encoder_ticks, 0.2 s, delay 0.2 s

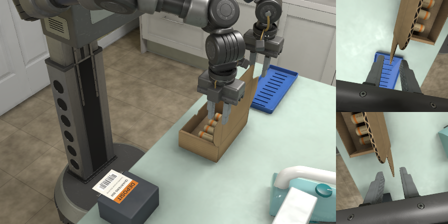R joints 112 5 -131 63 -64 37 -126, 651 -164 198, 0 0 -100, 100 7 0, 30. L joints 113 0 -130 66 -62 37 -109, 633 104 198, 0 0 -100, -100 -7 0, 30. Torso joints 783. Base. Camera 1031 -893 863, -47 62 -62, 80 60 0
3323,2110,555,2767,1324,2466,620,30,3334,2049,566,2795,1347,2469,807,30,783,0,0,2048

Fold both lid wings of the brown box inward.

3292,2117,559,2779,1343,2430,634,0,3295,2057,580,2799,1351,2426,809,0,782,0,0,2048
